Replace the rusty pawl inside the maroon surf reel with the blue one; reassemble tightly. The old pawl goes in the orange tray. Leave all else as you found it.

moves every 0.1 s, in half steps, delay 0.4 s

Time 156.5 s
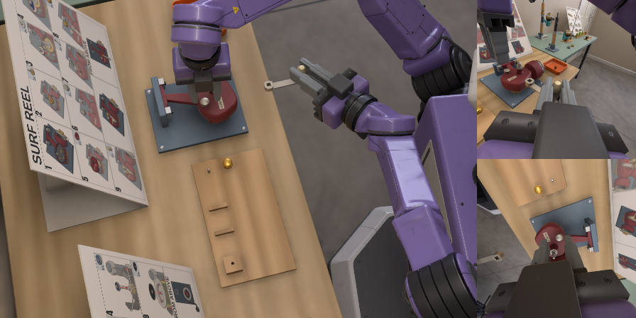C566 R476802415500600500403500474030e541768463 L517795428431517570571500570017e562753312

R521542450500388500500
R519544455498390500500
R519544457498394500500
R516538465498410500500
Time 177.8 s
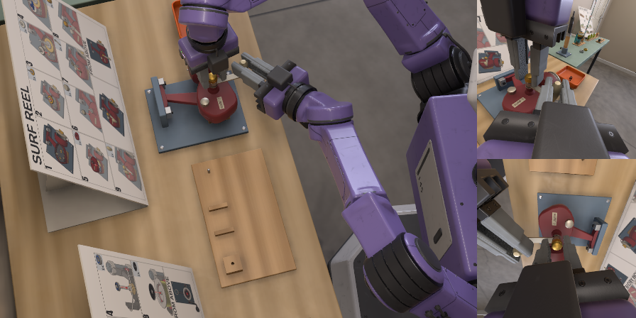C566 R478805428500600500423500436025e545772473 L490801435427517566567500574017e550763322

R502500500500364500500
R500500500500364500500
R500500500500364500500
R500498500500366500500
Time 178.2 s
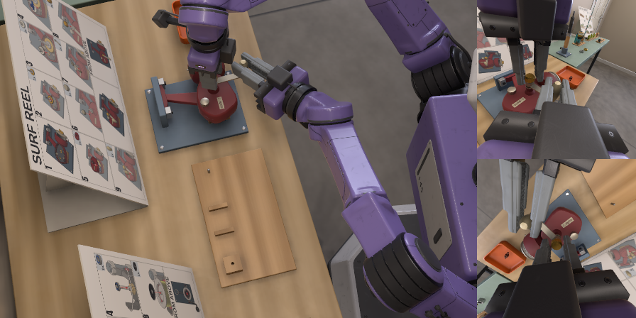C566 R478805428500600500496500400025e546771473 L490801435427517566567500574017e550763322

R500498500500366500500
R500498500500364500500
R500500500500364500500
R500500500500364500500
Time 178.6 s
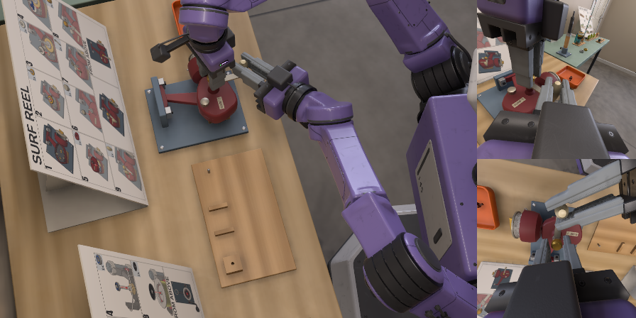C566 R478805428500600500572500430025e546770473 L490801435427517566567500574017e550763322

R502500500500364500500
R500500498500364500500
R500500500500364500500
R500500500500390500500
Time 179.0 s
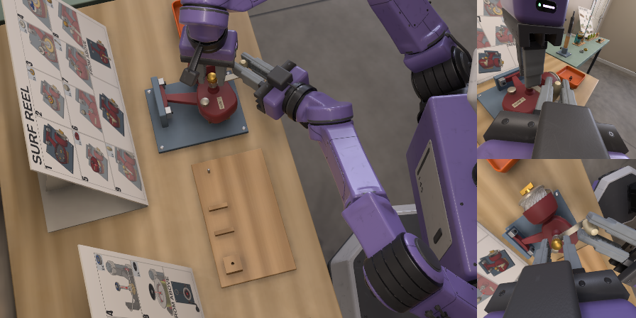C566 R478805428500600500600500506025e547769472 L490801435427517566567500574017e550763322

R500500500500434500500
hold
hold
hold
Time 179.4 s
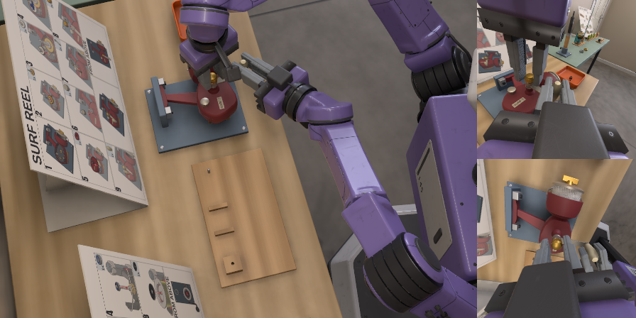C566 R478805428500600500565500576025e547769472 L490801435427517566567500574017e550763322

hold
R500498500500500500474
hold
hold
hold
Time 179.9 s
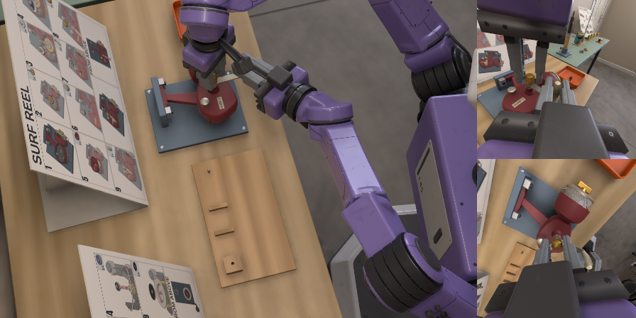C566 R478805428500600500556500583025e547769472 L490801435427517566567500574017e550763322

R502498500500526500500
R502500500500570500500
R502500500500610500500
R500500500500628500500
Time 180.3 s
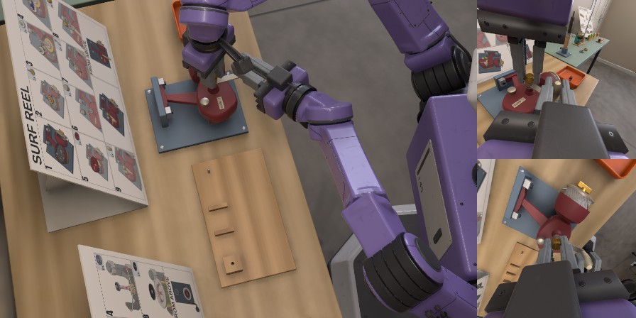C566 R478805428500600500556500583017e547769472 L490801435427517566567500574017e550763322

R500498500500634498500
R500498500500634498500
R500498500500636500500
R502500500500636500500
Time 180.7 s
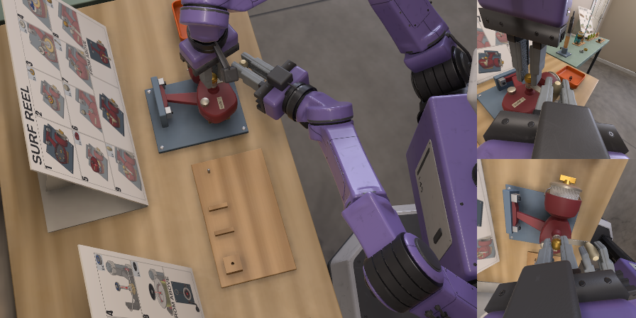C566 R478805428500600500591500542017e547769472 L490801435427517566567500574017e550763322

R502500500500636500500
R502500500500634500500
R500498500500634500500
R500498500500636500500
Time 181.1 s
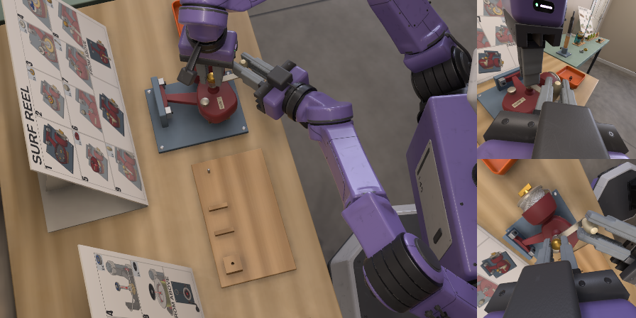C566 R478805428500600500596500471017e546770472 L490801435427517566567500574017e550763322

R500500500500636500500e492508503
R502500500500636500500
R502500500500634500500
R502500500500636498500
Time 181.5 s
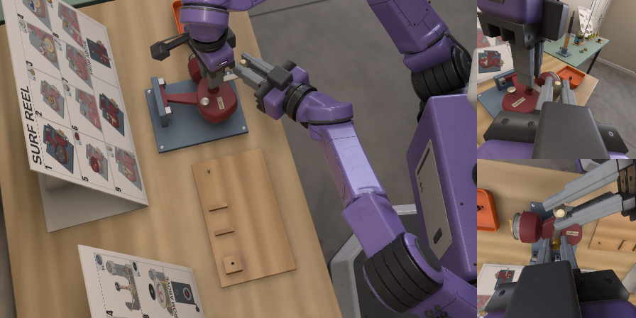C566 R478805428500600500534500406017e546770473 L490801435427517566567500574017e550763322

R500500500500636498500
R500500500500636498500
R500500500500636500500
R500500500500634500500
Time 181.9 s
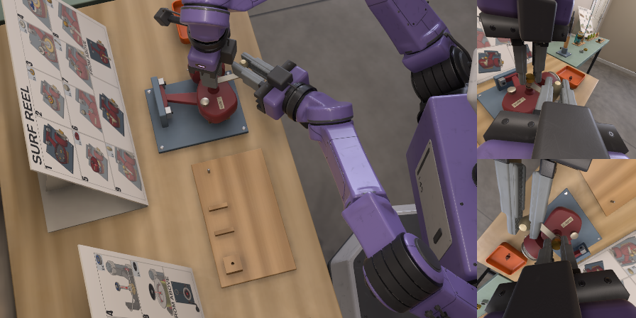C566 R478805428499600500453499412017e545772474 L490801435427517566567500574017e550763322

R500500500500634500500
R500498500500636498500
R500498500500636498500
R500500500500636500500
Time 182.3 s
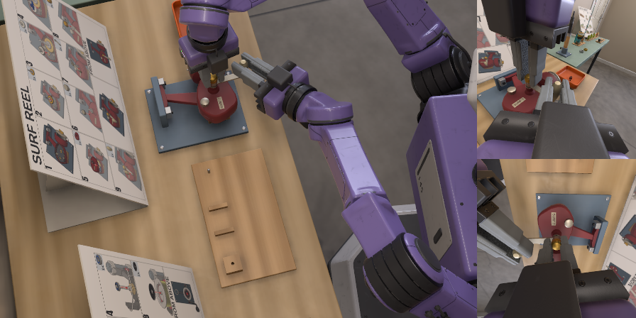C566 R478805428500600500403500475017e545773474 L490801435427517566567500574017e550763322

R502500500502634500500
R502500500502636500500
R500500500500610500500
R500498500500566500500
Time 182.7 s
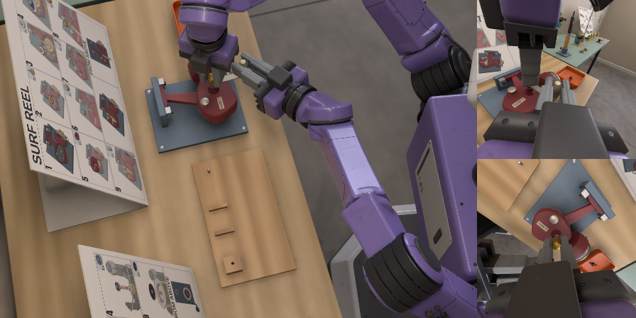C566 R478805428500600500411500546017e544774474 L490801435427517566567500574017e550763322

hold
R500498500500506500500
hold
hold
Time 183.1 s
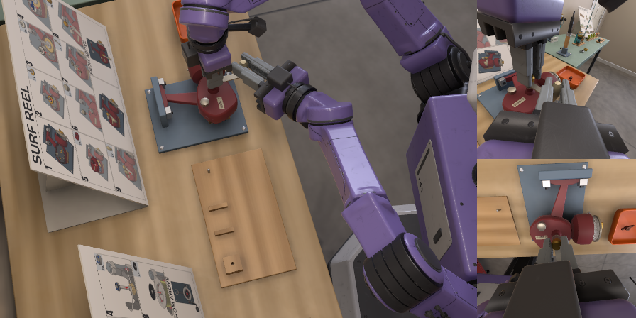C566 R478805428500600500467500594017e543775475 L490801435427517566567500574017e550763322

R500500500500500500514
R500500500500500500509
hold
hold
R502500500500476500500
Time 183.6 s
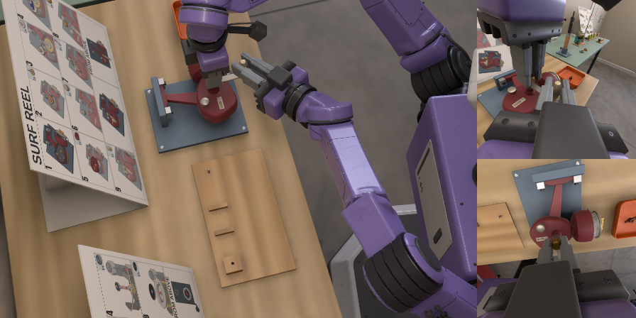C566 R478805428500600500472500596023e543775475 L490801435427517566567500574017e550763322

R502500500500432500500
R502498500500392500500
R500498500500370500500
R500498500500366500500
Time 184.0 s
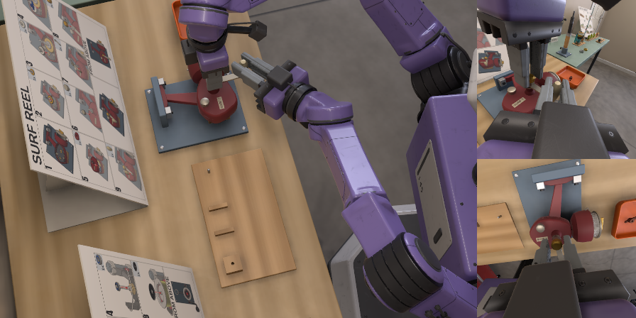C566 R478805428500600500469500595026e543775475 L490801435427517566567500574017e550763322

R500500498500364500500
R500500500500364502500
R500500500500364502500
R500500500500364502500
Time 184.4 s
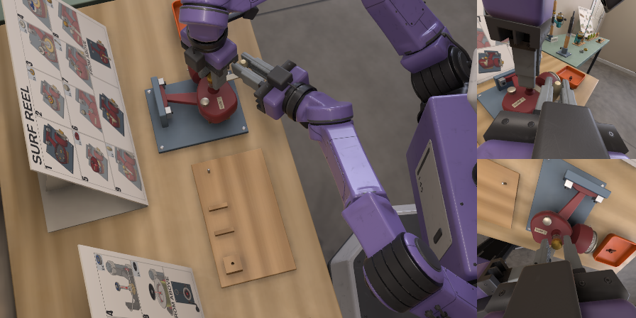C566 R478805428500600500414501552026e544774474 L490801435427517566567500574017e550763322

R500500500502366500500
R500500498500366500500
R500498498500364500500
R500498500500364500500
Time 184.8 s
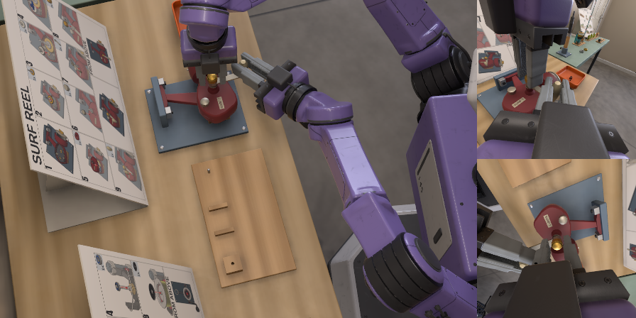C566 R478805428500600500404500471026e545773474 L490801435427517566567500574017e550763322

R500498500500364502500
R500500500500366500500
R500500500500364500500
R500500500500364500500
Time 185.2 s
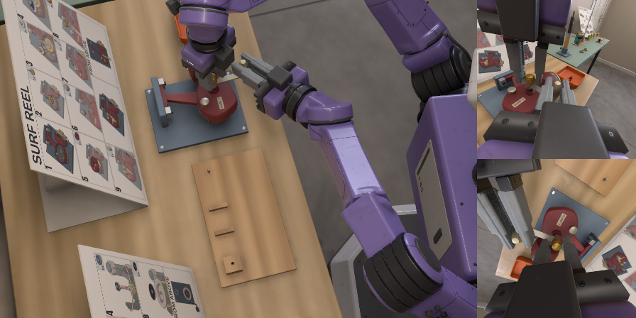C566 R478805428500600500457500410026e545771473 L490801435427517566567500574017e550763322

R500500500500364500500
R502500500500366500500
R502500500500366500500
R500500500500364500500
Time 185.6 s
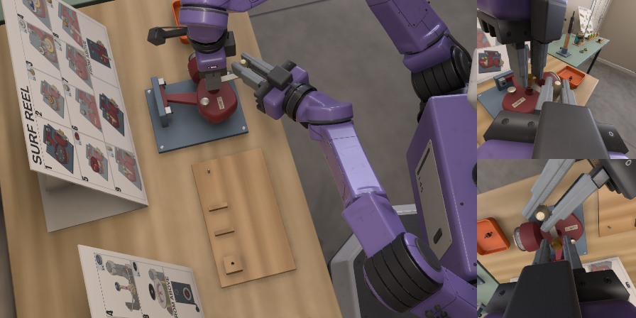C566 R478805428500600500528500404026e546771473 L490801435427517566567500574017e550763322

R500500500500364500500
R500498500500364500500
R500498500498364500500
R500498500500364500500
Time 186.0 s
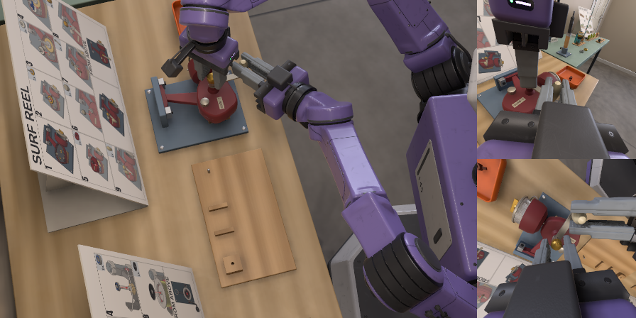C566 R478805428500600500594500466026e546770472 L490801435427517566567500574017e550763322

R500500500500366500500
R500500500500390500500
R500500500500434500500
hold
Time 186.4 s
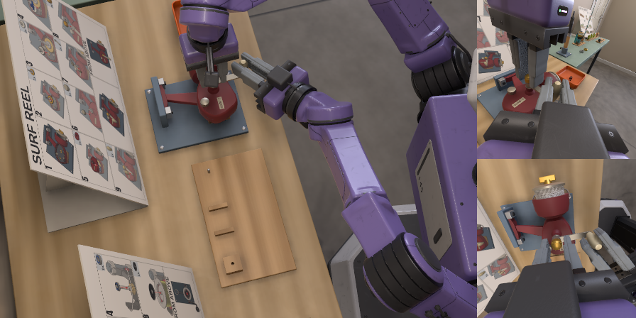C566 R478805428500600500588500547026e547769472 L490801435427517566567500574017e550763322

hold
hold
R502500498500500500474
hold
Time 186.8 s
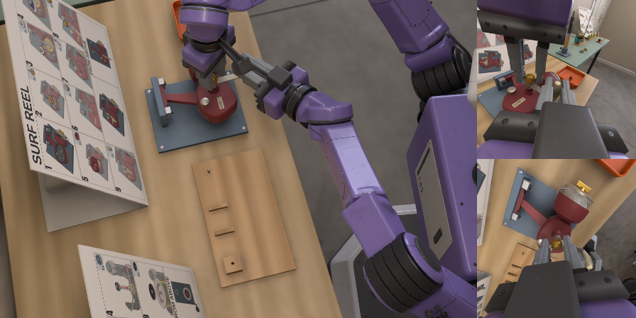C566 R478805428500600500556500583026e547769472 L490801435427517566567500574017e550763322

hold
hold
R500500500500508500500
R500500500500546500500
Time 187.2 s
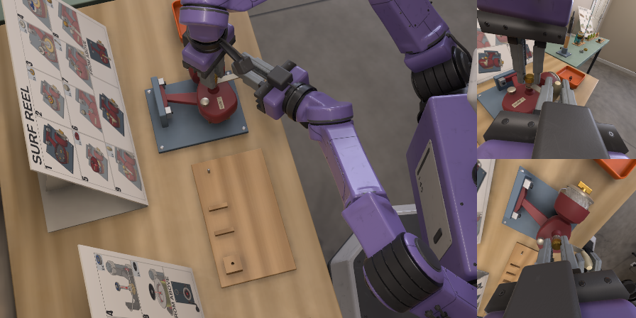C566 R478805428500600500555500583017e547769472 L490801435427517566567500574017e550763322

R500500500500590500500
R500500500500622500500
R500500500500632500500
R500500500500636500500
R500500500500636500500
